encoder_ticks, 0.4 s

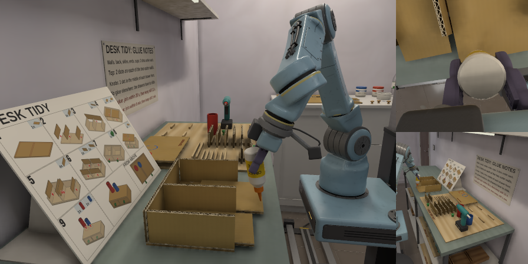R joints -31 25 40 100 -65 73 67, 370 407 974, 39 -5 -92, 3 -100 7, 37. Torso joints 404. Base. Camera 381 976 1205, 18 -95 -26, -98 -18 -3
1691,2332,2502,3182,1313,2881,2808,37,404,0,0,2048

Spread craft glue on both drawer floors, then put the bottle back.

1689,2334,2500,3187,1311,2878,2814,27,404,0,0,2048
